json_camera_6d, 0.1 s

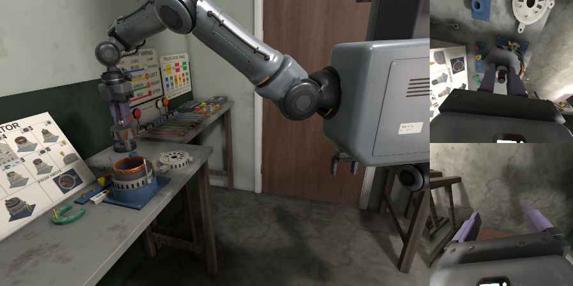R 659 150 1213, 7 92 38, -100 8 -3, 94. L -307 -75 787, 6 92 38, 93 8 -35, 28. Base. Camera 1288, -7 -92 -38
{"right": {"position": [0.659, 0.150, 1.213], "rotation": [0.058, 0.376, -0.925, -0.996, 0.084, -0.029], "gripper": 0.094}, "left": {"position": [-0.307, -0.075, 0.787], "rotation": [0.354, -0.377, 0.856, 0.933, 0.080, -0.351], "gripper": 0.028}, "base": [0.000, 0.000, 0.000]}

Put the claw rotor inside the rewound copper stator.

{"right": {"position": [0.657, 0.150, 1.213], "rotation": [0.058, 0.377, -0.925, -0.996, 0.084, -0.029], "gripper": 0.094}, "left": {"position": [-0.293, -0.061, 0.746], "rotation": [0.353, -0.378, 0.856, 0.933, 0.079, -0.350], "gripper": 0.001}, "base": [0.000, 0.000, 0.000]}
